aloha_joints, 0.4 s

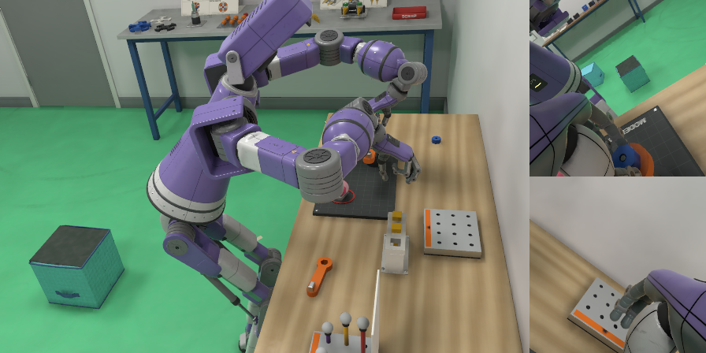R joints 126 56 -96 128 -123 86 -93, 490 -180 171, 0 0 -100, 97 -23 0, 45, tips 15 17 125, 24 77 125, 6 77 126, -10 40 66. L joints 127 21 -107 68 124 -111 -143, 491 136 147, -1 1 -100, 99 -17 -1, 20, tips 24 -29 124, 25 -68 126, 4 -59 124, -10 -43 56. Torso joints 407. Base. Camera 216 -1323 970, -6 83 -55, 99 -1 -12
[2.208, 0.372, -1.872, 1.184, 2.167, -1.942, -2.498, 0.20, 0.024, -0.029, 0.124, 0.025, -0.068, 0.126, 0.004, -0.059, 0.124, -0.010, -0.043, 0.056, 2.203, 0.974, -1.670, 2.235, -2.141, 1.497, -1.617, 0.47, 0.015, 0.017, 0.125, 0.024, 0.077, 0.125, 0.006, 0.077, 0.126, -0.010, 0.040, 0.066, 0.407, 0.000, 0.000, 0.000]

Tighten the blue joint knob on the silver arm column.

[2.214, 0.375, -1.874, 1.195, 2.155, -1.946, -2.502, 0.27, 0.024, -0.025, 0.124, 0.021, -0.071, 0.126, 0.004, -0.063, 0.124, -0.010, -0.043, 0.056, 2.203, 0.973, -1.670, 2.235, -2.141, 1.498, -1.616, 0.47, 0.015, 0.017, 0.125, 0.024, 0.077, 0.125, 0.006, 0.076, 0.125, -0.010, 0.040, 0.066, 0.407, 0.000, 0.000, 0.000]
